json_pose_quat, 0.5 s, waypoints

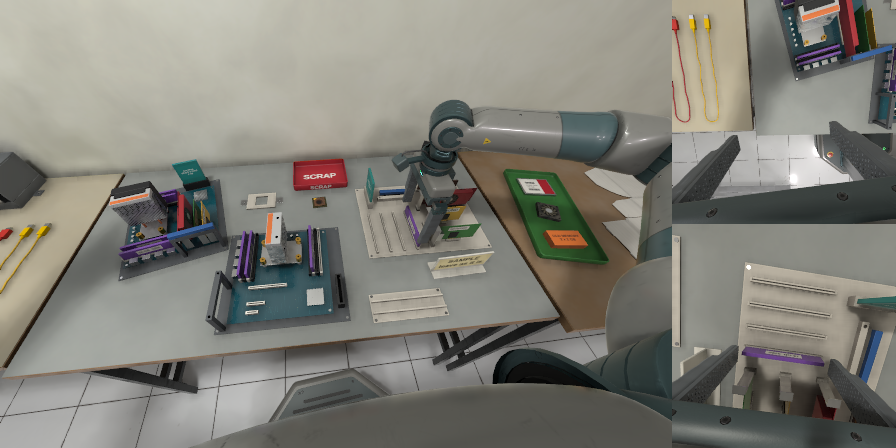R 500 -302 57, 0 0 -100, 100 -10 0, 128. L 426 491 307, 0 0 -100, 3 -100 0, 128. Base. Head -12 52. Camera 128 -15 567, 60 -12 -79, -20 -98 0
{"right": {"position": [0.500, -0.302, 0.057], "rotation": [0.001, 0.740, 0.672, 0.001], "gripper": 0.128}, "left": {"position": [0.426, 0.491, 0.307], "rotation": [0.001, -1.000, -0.013, 0.001], "gripper": 0.128}, "base": [0.000, 0.000, 0.000], "head": [-0.201, 0.902]}

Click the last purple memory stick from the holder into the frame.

{"right": {"position": [0.500, -0.303, 0.038], "rotation": [0.002, 0.740, 0.672, 0.000]}}
